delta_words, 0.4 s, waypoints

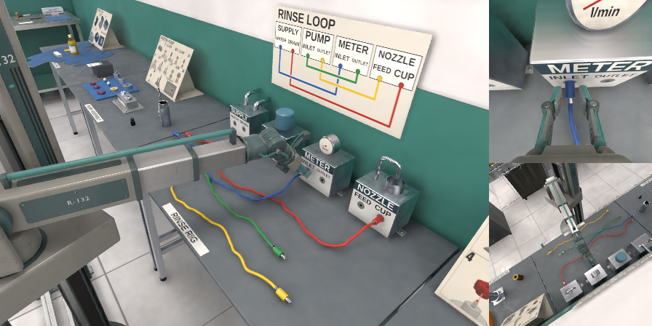R 205 659 916, 54 74 40, 59 0 -81, 30. Base. Camera 726, 0 56 83, 100 0 0

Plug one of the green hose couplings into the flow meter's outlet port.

R left 35 up 45 near 43 cw 8 open 8 B500500500
